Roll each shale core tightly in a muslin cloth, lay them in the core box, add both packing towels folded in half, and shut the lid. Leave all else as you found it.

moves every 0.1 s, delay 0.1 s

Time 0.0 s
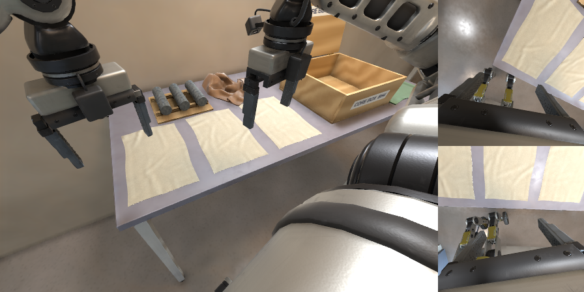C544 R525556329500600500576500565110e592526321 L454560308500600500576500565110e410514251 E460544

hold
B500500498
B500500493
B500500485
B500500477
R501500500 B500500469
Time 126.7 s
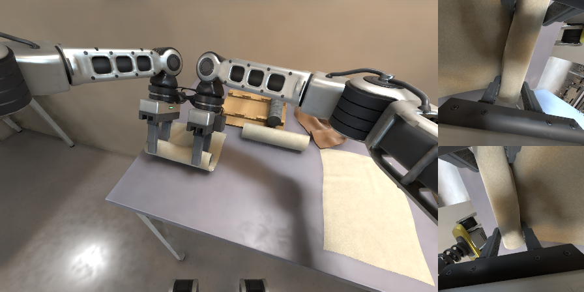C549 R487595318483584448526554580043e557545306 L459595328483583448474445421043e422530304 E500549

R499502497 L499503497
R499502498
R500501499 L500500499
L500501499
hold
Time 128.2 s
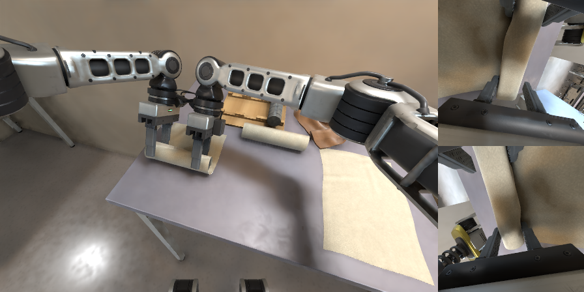C549 R487596317483584449526554580043e557545306 L459596327483584448474445420050e422530304 E500549

L500500500
L500499501
hold
hold
hold
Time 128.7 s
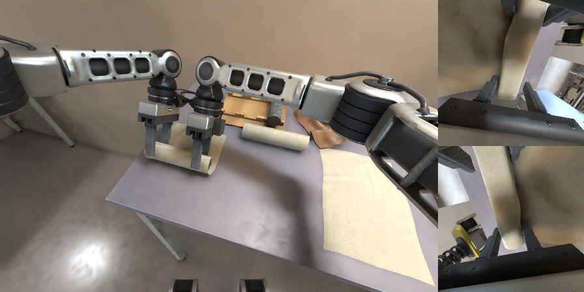C549 R487596317483584448527554580043e557545306 L459595327483584448474445420054e422530304 E500549

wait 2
L501498502501500499500
L501496504503500499500
L501493505506500498500
L502491505508500497497
L502490505510500497500
L501490504511500497495
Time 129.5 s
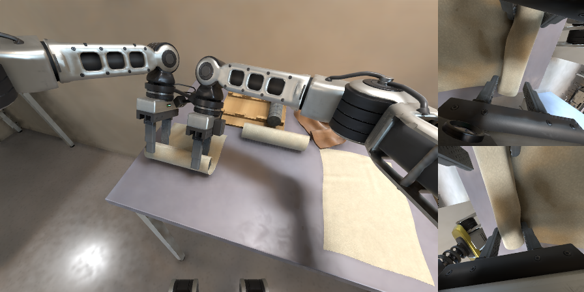C549 R487596317483584448527554580043e557545306 L459592329486589456472454416052e418527302 E500549

L499491501512500496500
L499491498513500495493
L498493495513500496500
L498495493513500496488e476490485
L497498490512500496500
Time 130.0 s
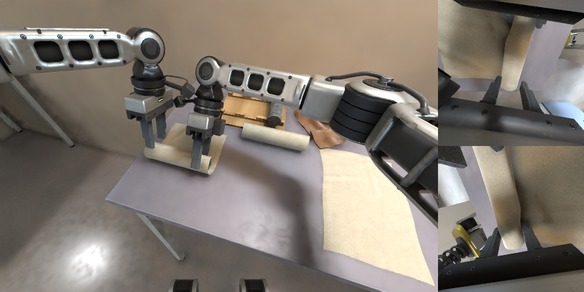C549 R487596317483584448527554580043e557545306 L459588328492597479470477407028e405522296 E500549

L497500489510500496487
L496501488509500496500
L497501489509500497497
L498502493506500498500
L499504497503500499500
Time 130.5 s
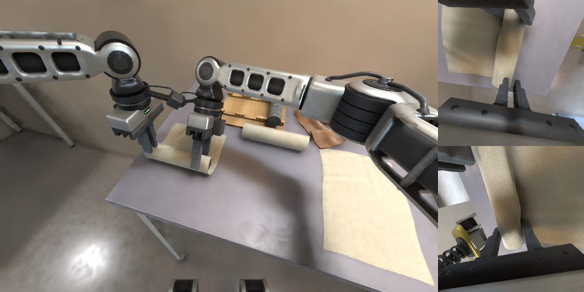C549 R487596317483584448527554580043e557545306 L457588323499600498469497405012e396521289 E500549

L499506498
L499506499
L499505500
L500504500
hold
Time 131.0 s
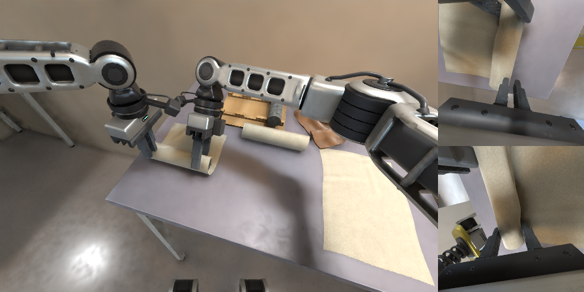C549 R487596317483584448527554580043e557545306 L457590322500600499469499405011e395522288 E500549

L500502500500500500500
hold
hold
hold
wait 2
R500501500500499500510
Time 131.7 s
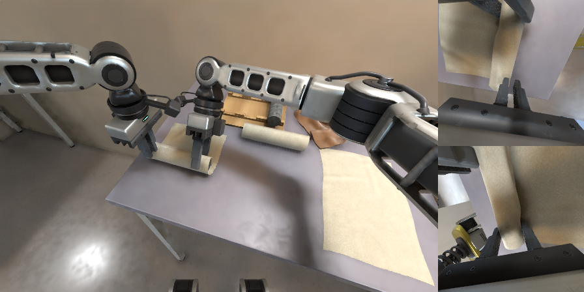C549 R487596317483584448527554580043e557545306 L457590322500600500469500405011e395522288 E500549

hold
R500503501500500500500
hold
R501503501500500500503
R501502502
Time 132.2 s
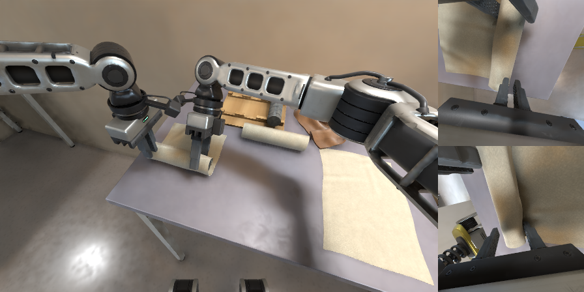C549 R487596317483584448526555580054e556545306 L457591322500600500469500405012e395522288 E500549

R502500503
R501500503
hold
hold
hold
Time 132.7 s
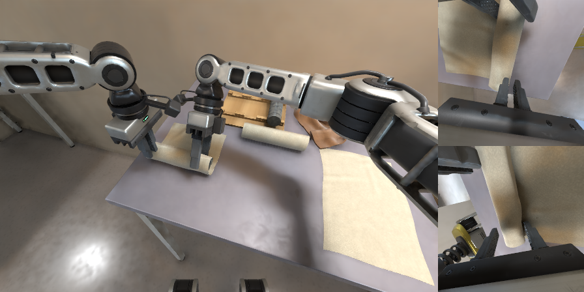C549 R487595318483584448526554580055e556545306 L457590322500600500469500405012e395522288 E500549

R501498502501500499500
R501496504503500499500
R501494505506500498500
R502492506508500497497
R502490505510500497500
R501490504511500497494
